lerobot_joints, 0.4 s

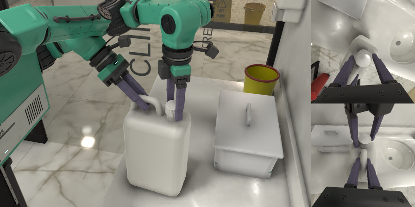R joints 144 -9 -109 88 -80 75 98, 420 115 298, 71 -9 -70, -12 -99 0, 18. L joints 114 27 -97 62 -73 104 64, 496 107 301, 0 0 -100, 48 -88 0, 56. Torso joints 824. Camera 585 -489 760, -18 78 -60, 97 22 0
{"right_j1.pos": 143.8, "right_j2.pos": -8.9, "right_j3.pos": -109.1, "right_j4.pos": 87.8, "right_j5.pos": -80.4, "right_j6.pos": 75.0, "right_j7.pos": 98.5, "right_grip.pos": 22, "left_j1.pos": 113.7, "left_j2.pos": 27.4, "left_j3.pos": -96.9, "left_j4.pos": 61.8, "left_j5.pos": -73.3, "left_j6.pos": 103.7, "left_j7.pos": 63.8, "left_grip.pos": 70, "t1.pos": 823.8}

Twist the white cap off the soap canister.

{"right_j1.pos": 143.8, "right_j2.pos": -8.9, "right_j3.pos": -109.1, "right_j4.pos": 87.8, "right_j5.pos": -80.3, "right_j6.pos": 75.0, "right_j7.pos": 98.5, "right_grip.pos": 0, "left_j1.pos": 111.7, "left_j2.pos": 27.5, "left_j3.pos": -93.4, "left_j4.pos": 61.8, "left_j5.pos": -75.9, "left_j6.pos": 105.0, "left_j7.pos": 13.5, "left_grip.pos": 70, "t1.pos": 823.7}
